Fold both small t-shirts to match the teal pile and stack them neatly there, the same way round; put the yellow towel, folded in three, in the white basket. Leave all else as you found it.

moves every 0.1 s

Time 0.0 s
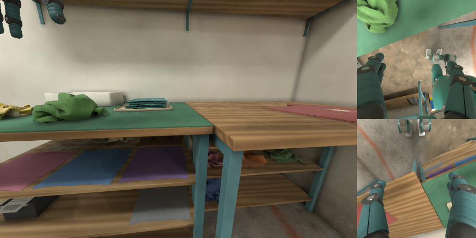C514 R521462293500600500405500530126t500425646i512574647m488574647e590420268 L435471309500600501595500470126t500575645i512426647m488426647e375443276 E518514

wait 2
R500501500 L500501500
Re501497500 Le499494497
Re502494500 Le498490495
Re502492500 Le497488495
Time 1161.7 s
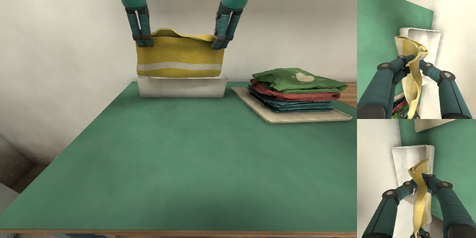C536 R529502351500581559500559419002t500496646i512511650m488519644e596454285 L479502350500581559500441581002t500510645i512490645m488492645e410465288 E500536

hold
hold
L500499500
R500498500 L500497500
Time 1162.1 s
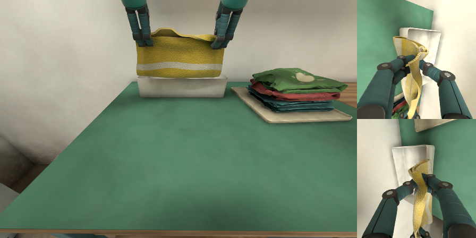C536 R529502351500581559500559419002t500496646i512511650m488519644e596454285 L479502350500581559500441581002t500510645i512490645m488492645e410465288 E500536

R500497500e502503503 Le498501504
Re503508506 Le498506508
Re504514508 Le498513510
Re504512507 Le499512510
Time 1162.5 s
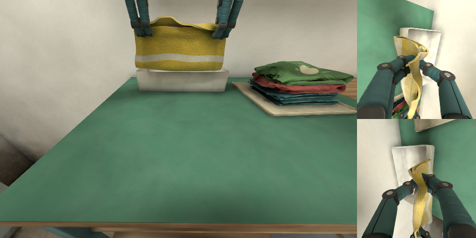C536 R529495351500581559500559419002t500496646i512511650m488519644e597450287 L479495351500581559500441581002t500510645i512490645m488492645e410461291 E500536

R500498500e502513507 L500497499e500513509
Re502513506 L500499499e500512508
R500499500e501510505 L500499500e501509506
Re500508503 Le501508504
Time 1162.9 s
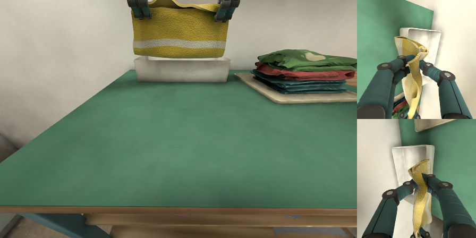C536 R529486352500581559500559419002t500496646i512511650m488519644e598447291 L479486352500581559500441581002t500510645i512490645m488492645e410457295 E500536

R500500500 L500500501
L500500500
hold
L500502500
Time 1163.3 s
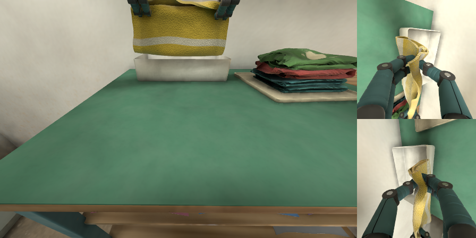C536 R529486353500581559500559419002t500496646i512511650m488519644e598447292 L479485352500581559500441581002t500510645i512490645m488492645e410458296 E500536

hold
hold
hold
hold
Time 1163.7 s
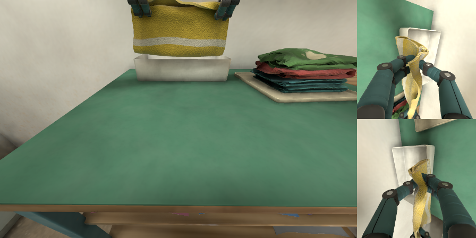C536 R529486353500581559500559419002t500496646i512511650m488519644e598447292 L479486352500581559500441581002t500510645i512490645m488492645e410458296 E500536

hold
hold
hold
hold
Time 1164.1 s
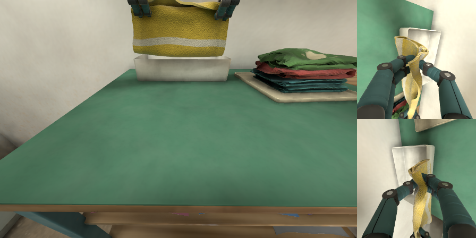C536 R529486353500581559500559419002t500496646i512511650m488519644e598447292 L479486352500581559500441581002t500510645i512490645m488492645e410458296 E500536

hold
hold
R501499502 L500499502
R501498505501500500500 L501498505
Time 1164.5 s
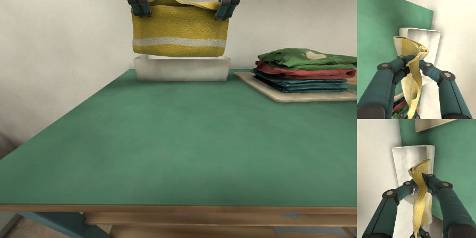C536 R529486353500581559500559419002t500496646i512511650m488519644e598447292 L479485353500581559500441581002t500510645i512490645m488492645e410458296 E500536

R501496509502500500500 L501496508501500500500
R501495511503500500500 L502496510502500500500
R502494513503500500500 L502495513503500500500
R502494515503500500500 L502495515504500500500
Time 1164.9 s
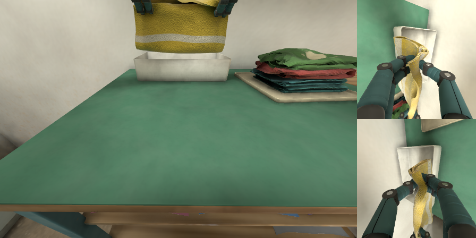C536 R529483358500579562500562421002t500496646i512511650m488518643e597447292 L480483358500579562500438579002t500510645i512490645m488492645e412457297 E500536

R502495517503500500500 L502496516504500500500
R501498517503500500500 L501498516503500500500
R501500517503499500500 L501499517503500500500
R501500517503500500500 L501500517
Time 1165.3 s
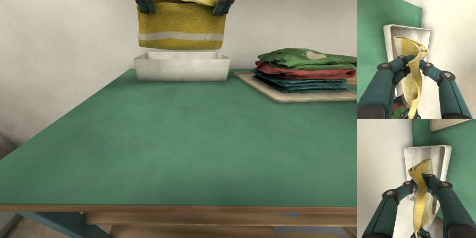C536 R530482366500576565500565424002t500496646i512511650m488518643e596448293 L480482365500576565500435576002t500510645i512490645m488492645e414457297 E500536

R501500518503500500500 L501500518502500500500
R501500519m500493498 L500500519503500500500
R501501520502500500500 L501500519
R500501519503500500500 L501501519502500500500
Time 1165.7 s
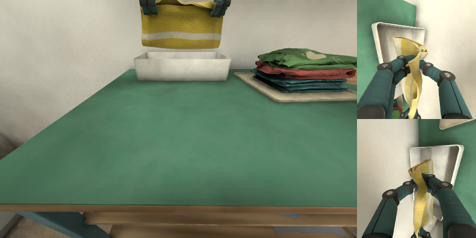C536 R530482374500574567500567426002t500496646i512511650m488518643e593449294 L481482373500575567500433575002t500510645i512490645m488492645e417457298 E500536

R501501519503500500500 L501500520503500500500
R501500519503500500500 L500501520503500500500
R500500520 L500501519503500500500
R500501519502500499500 L500501519
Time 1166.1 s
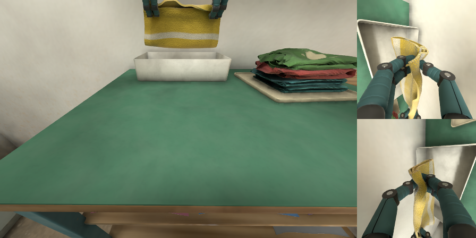C536 R530483382500572569500569428002t500496646i512511650m488518643e590450296 L481483381499572569500431572002t500510645i512490645m488492645e420458300 E500536

R500501518503499500500 L500501519502500499500
R501501518503500500500 L501501518503500500500
R501501517503500500500 L501501517503500500500
R500501516 L500501516503500500500
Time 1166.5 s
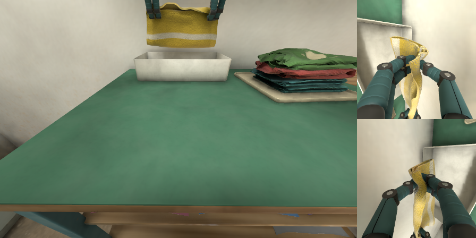C536 R531483390500569572500572431002t500496646i512511650m488518643e586452298 L481483389500570571500429570002t500510645i512490645m488492645e424458301 E500536

R500501516502500500500 L499501516503500500500
R500501515503500500500 L500501515
R500501513 L501501513502500500500
R500503512502500500500 L500502512502500500500
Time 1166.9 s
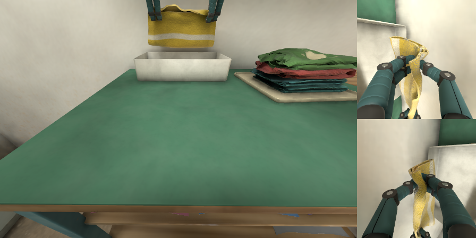C536 R531484396500568574500574432002t500496646i512511650m488518643e582453299 L481484395500568573500427568002t500510645i512490645m488492645e428459301 E500536

R500505511 L500505511
R500509511 L500509511
R500514511 L500514511
R500517511 L500518510
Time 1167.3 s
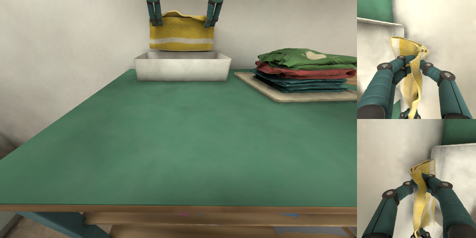C536 R531488401500567574500574433002t500496646i512511650m488518643e578455300 L481489400500568574500426568002t500510645i512490645m488492645e431460302 E500536

R500519509 L500519509
R500519506 L499519507
R500519503 L500519504
R500518502 L500518502
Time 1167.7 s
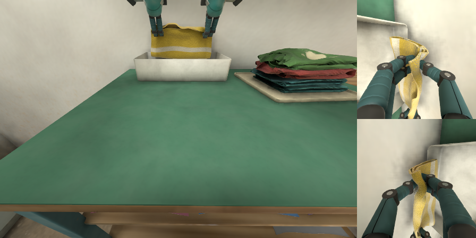C536 R531496403500567574500574433002t500496646i512511650m488518643e576459301 L481497403500568574500426568002t500510645i512490645m488492645e434464302 E500536

R500517501 L500517500
R500518500499500500500 L500518499499500500500
R500518500 L500518500
R500517499498499500500 L500517500499500500500
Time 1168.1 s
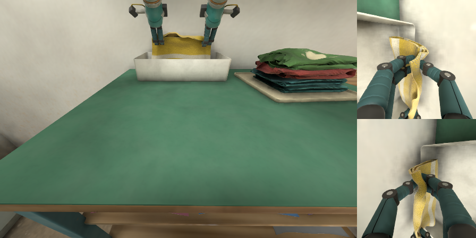C536 R531504404500568573500573432002t500496646i512511650m488518643e575463301 L481504403500568573500427568002t500510645i512490645m488492645e434468302 E500536

R500516497497499500500 L500516497497500500500
R500515495496500500500 L500515495495500500500
R500513493495500500500 L500512493495500500500
R500511492496500500500 L500511492496500500500
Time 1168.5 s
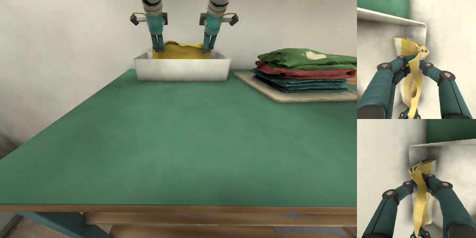C536 R531510401500573569500569427002t500496646i512511650m488518643e575466301 L481511400500573568500432573002t500510645i512490645m488492645e435470302 E500536

R500507493497500500500e504498500 L500508493497500500500
R501505495498500500500 L500505495
L499502497
R500500499
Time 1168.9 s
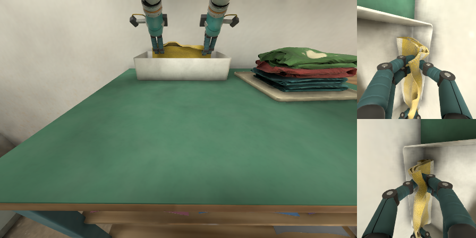C536 R531511400500574567500567426002t500496646i512511650m488518644e576465301 L481512399500574567500433574002t500510645i512490645m488492645e433471302 E500536

L500501500
R500501500
hold
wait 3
R500501499499500500500 L500501499499500500500
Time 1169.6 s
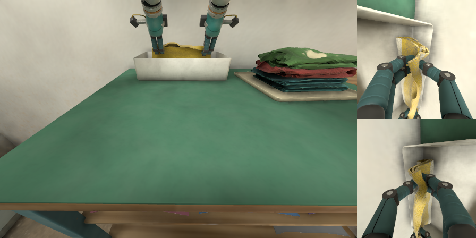C536 R531512399500574567500567426002t500496646i512511650m488518644e576465301 L481512399500574567500433574002t500510645i512490645m488492645e434471302 E500536

R500502498 L500502498
R500504497498500500500t500529481 L500504497498500500500
R500506496498500499500 L500506495498500500500
R500507494497500499500 L500507494497500500500
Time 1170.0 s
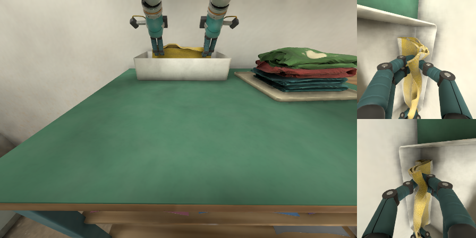C536 R531513398500576565500565424002t500496646i512511650m488518644e576465301 L481514397500576565500435576002t500510645i512490645m488492645e433471302 E500536

R500508493497500500500 L499508494497500500500
R500507494497500500500 L500508494497500500500
R500508493497500500500 L500508493497500500500
R500508493496500500500 L500507493496500500500
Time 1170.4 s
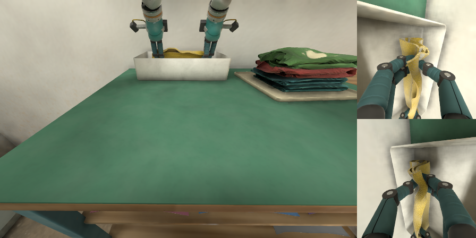C536 R531517395500579562500562421002t500496646i512511650m488518644e577466301 L481517394500579561500439579002t500510645i512490645m488492645e433472301 E500536

R501508493496500500500 L500507493496500500500
R500507493497500500500 L501507493497500500500
R500507493497500500500 L500508493497500500500
R500507494497500500500 L499507493496500500500
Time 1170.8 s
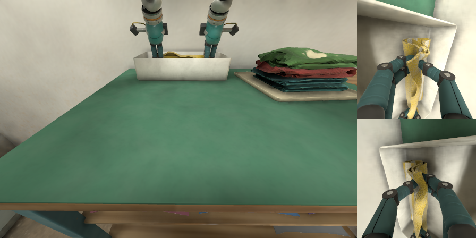C536 R531520392500582558500558418002t500496646i512511650m488519644e577467300 L481520391500582557500443582002t500510645i512490646m488492645e432473301 E500536

R500506494497500500500 L500505494
R500504495497500500500 L500504496498500500500
R500502497 L500503497
R500501499 L500501499499500500500
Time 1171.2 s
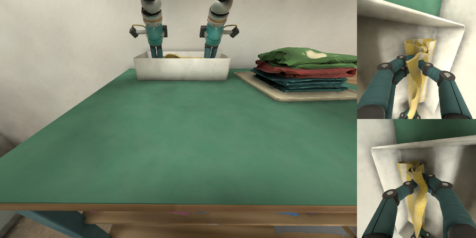C536 R531522390500584555500555416002t500496646i512512650m488519644e578468300 L481522389500584554500446584002t500510645i512490646m488492645e432474301 E500536

hold
L500500500
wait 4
R500499500
hold
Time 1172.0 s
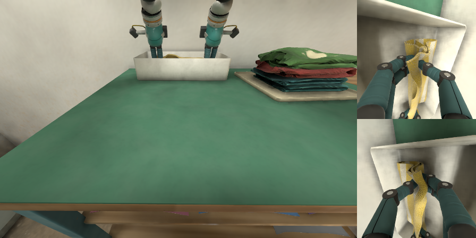C536 R531522390500584554500554416002t500496646i512512650m488519644e578468300 L481522389500584554500446584002t500510645i512490646m488492645e432474301 E500536

hold
hold
R500500499499500500500 L500500499499500500500
R500501498498500500500 L500500498
R500501497497500500500 L501501497498500500500
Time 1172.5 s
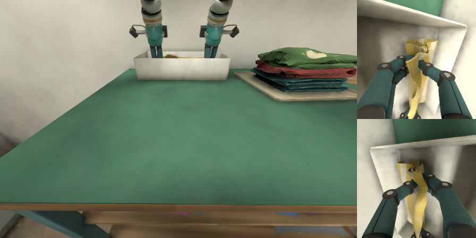C536 R531522390500585553500553415002t500496646i512512650m488519644e577467300 L481522389500585553500447585002t500510645i512490646m488492645e432474301 E500536

R500502496497499500500 L500502496496500500500
R500502495496499500500 L500502495495500500500
R500502494495500500500 L500502494495500500500
R500502495495500500500 L500502494496500500500
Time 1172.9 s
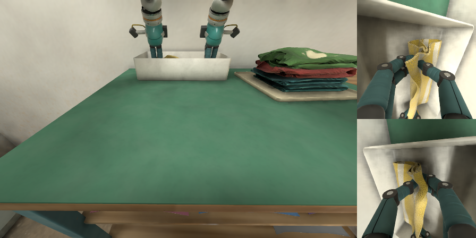C536 R531523387500588548500548412002t500496646i512512650m488519644e577467300 L481523386500588548500452588002t500509645i512490646m488492645e433473301 E500536

R500502496496500500500m500492497 L500501496496500500500
R500501497497500500500 L500502497497500500500
R500500497 L500501498498500500500
R500501498499500500500
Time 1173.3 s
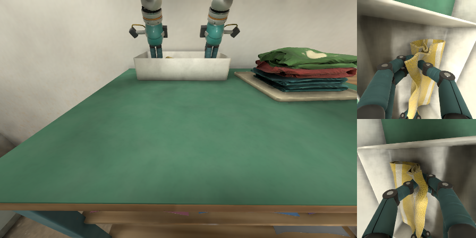C536 R531523386500590544500544410002t500496646i512512650m488519644e576467301 L481524385500590544500456590002t500509645i512490646m488492645e434473301 E500536

L500500499
hold
hold
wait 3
R501499499499500500500 L500499499499500500500
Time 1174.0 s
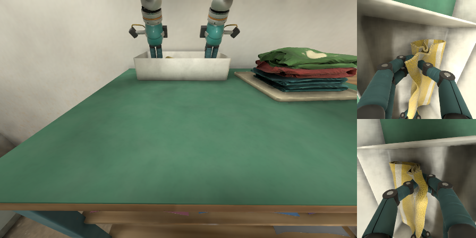C536 R531524386500590544500544410002t500497646i512512650m488519644e576467301 L481524385500590544500456590002t500509645i512490646m488492645e434473301 E500536

R501498498498500500500 L500499498498500500500
R500498497498500500500 L500498496497500500500
R500498495497500500500 L500497495497500500500
R500497493496500500500 L500496494496500500500
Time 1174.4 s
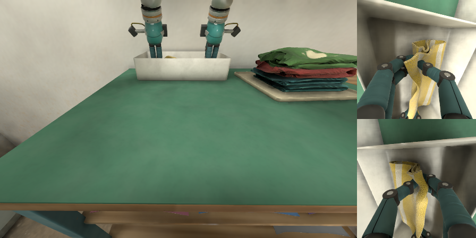C536 R531523384500591541500541409002t500497646i512512650m488519644e576467301 L481523383500592540500460592002t500509645i512489646m488492645e434473301 E500536

R500496492495500500500 L500496493495500500500
R500497492494500499500 L500497492494500500500
R500497493494500500500 L500497492494500500500
R500497494494500500500 L500497493494500500500
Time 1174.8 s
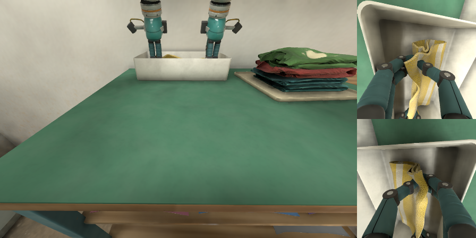C536 R531522381500594534500534406002t500497646i512512650m488519644e575465301 L481522380500594533500467594002t500509645i512489646m488491645e435471302 E500536

R500497494495500500500 L500497494495500500500
R500498495496500500500 L500498496496500500500
R500499497 L500499497
R500499499
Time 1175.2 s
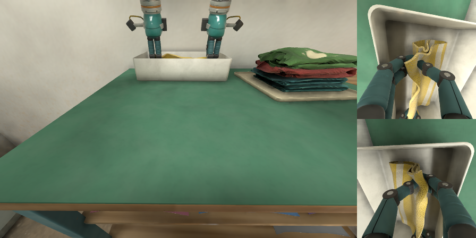C536 R531521379500596528500528404002t500497646i512512650m488519644e574465301 L481521378500596527500473596002t500509645i512489646m488491645e436470302 E500536

hold
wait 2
R500501501 L500501501
R500502502 L500502502501500500500
R500503502501500500500 L500503503502500500500
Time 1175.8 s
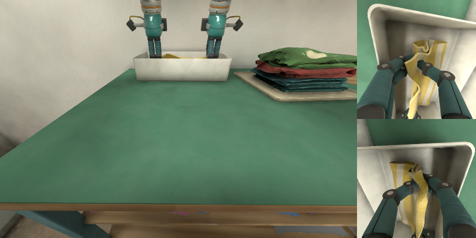C536 R531521379500596528500528404002t500497646i512512650m488519644e574465301 L481521378500596528500472596002t500509645i512489646m488491645e436470302 E500536

R500504503503500500500 L500504503502500500500
R500505504503499500500 L500505504503500500500
R500506504503499500500 L500506504504500500500
R500507504504500500500 L499507504504500500500
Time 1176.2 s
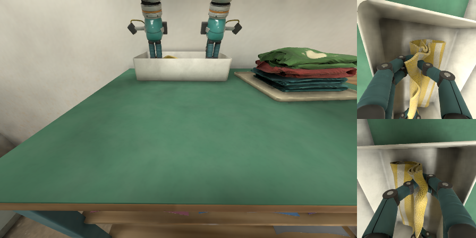C536 R531523381500595532501532405002t500497646i512512650m488519644e574466301 L481523380500595532500468595002t500509645i512489646m488491645e436471302 E500536

R500507504504500500500 L499507504503500500500
R500507504504500500500 L500507504504500500500
R500507503504500500500 L500507503504500500500
R500507503503500500500 L500506503503500500500
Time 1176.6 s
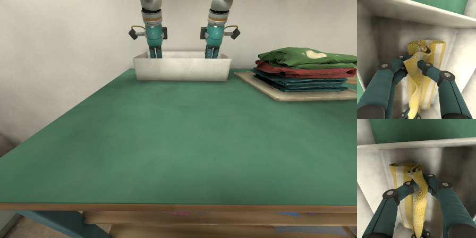C536 R531526382500593537500537407002t500497646i512512650m488519644e575468301 L481526381500593537500463593002t500509645i512489646m488491645e434474301 E500536

R501506502503500500500 L500506503503500500500
R500506502 L500505502
R501505501501500500500 L499504501502500500500
R501505501
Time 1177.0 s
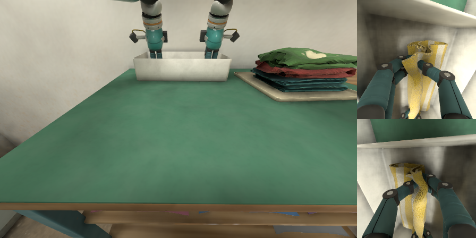C536 R531527383500591541500541409002t500497646i512512650m488519644e576469301 L481528382500592540500460592002t500509645i512489646m488492645e433475301 E500536

hold
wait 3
R501504501500500500500 L500501502
R501504503501500500500 L500501504501500500500
R501504505502500499500 L500500505
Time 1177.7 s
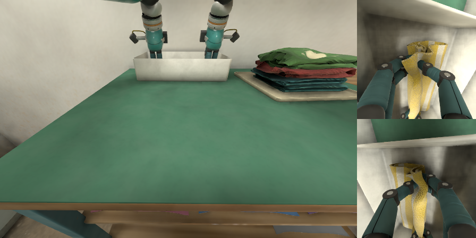C536 R531527384499591541500541409002t500497646i512512650m488519644e576469301 L481528383500591541500459591002t500509645i512489646m488492645e433475301 E500536

R501503506 L500500506502500500500
R501502507502500500500 L500499508503500500500
R500501508503500500500 L500500508503500500500
R501501508503500500500 L500499508503500500500
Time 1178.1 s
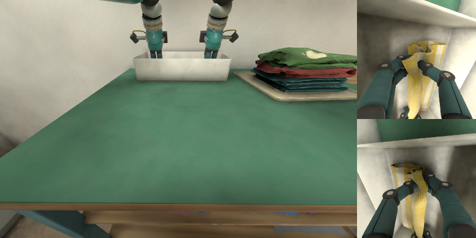C536 R531527386500590545500545410002t500497646i512512650m488519644e575469301 L481528385500590544500456590002t500509645i512489646m488492645e434475301 E500536

R501501507502500500500 L500499507
R501501505 L500500505502500500500
R500501503501500500500 L500500503
R500501502
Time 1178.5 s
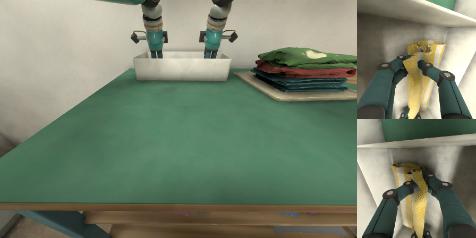C536 R531527388500589546500546411002t500497646i512512650m488519644e574470301 L481528387500589546500454589002t500509645i512490646m488492645e435475301 E500536

hold
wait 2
R501500500 L500500500
R501499499499500500500 L500499499499500500500
R500498498498500500500 L500497498498499500500
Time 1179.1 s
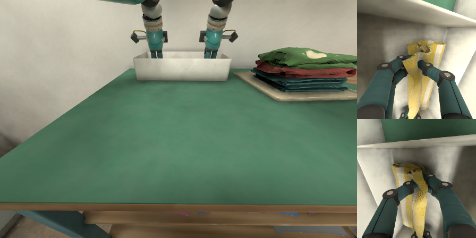C536 R531526388500589546500546411002t500497646i512512650m488519644e574469301 L481527387500589546500454589002t500509645i512490646m488492645e435475301 E500536

R500497497497500500500 L500496497497500500500
R500495495496500500500 L500495495496500500500
R500494495496500500500 L500494495496500500500
R500494496496500500500 L500494495496500500500
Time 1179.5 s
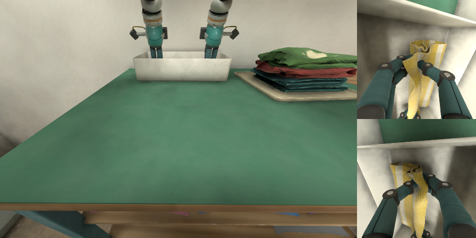C536 R531525386500591541500541409002t500497646i512512650m488519644e574468301 L481525385500591541500459591002t500509645i512489646m488492645e436473301 E500536

R500495496497500500500 L500495496496500500500
R500497497498500500500 L500497497
R500498498498500500500 L500498498498500500500
hold
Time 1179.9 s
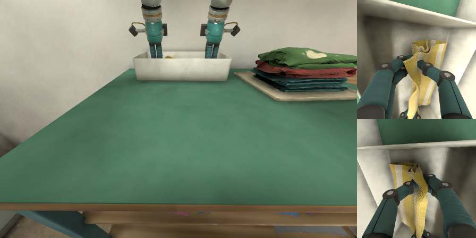C536 R531523385500593538500538407002t500497646i512512650m488519644e573467301 L481524384500593537500463593002t500509645i512489646m488491645e436472302 E500536

hold
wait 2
R500500499t500526483i500468484 L500500499t500476486i500519491m500516492
Rt500514490i500480489m500495499 Lt500486492i500511495m500508496
R501500499499500500500t500493498i500498495m500499502 L500500499t500503498i500498499m500495500
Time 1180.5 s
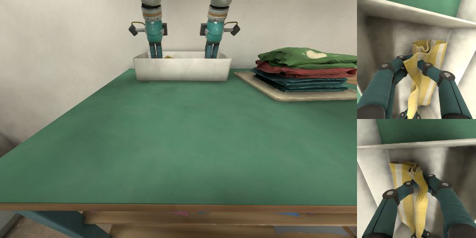C536 R531523385500593537500537407002t500497646i512512650m488519644e573467301 L481523384500593537500463593002t500509645i512489646m488491645e436471302 E500536

R500500498t500482500i500508497m500502503 L500500498499500500500t500512500i500490500m500488501
R500499498499500500500t500480500i500510497 L500500498498500500500t500513501i500489501m500487502
R500500498499500500500t500482500i500510498 L500499498t500513501i500490501m500489501
R500500498498500500500t500493500i500505499 L500499498499500500500t500505501i500496501m500496501
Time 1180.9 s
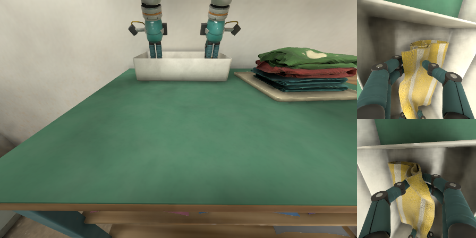C536 R531523384500593536500536407026t500477645i512520646m488521647e573467301 L481523383500594535500465594026t500522645i512480646m488479647e437471302 E500536

R500500497t500500501i500501501 L500500498499500500500t500501500i500499500
R500499498499500500500t500503501 L500500498498500500500t500498500m500501500
R500500498499500500500 L500500497i500501500
R500500498 L500500498499500500500
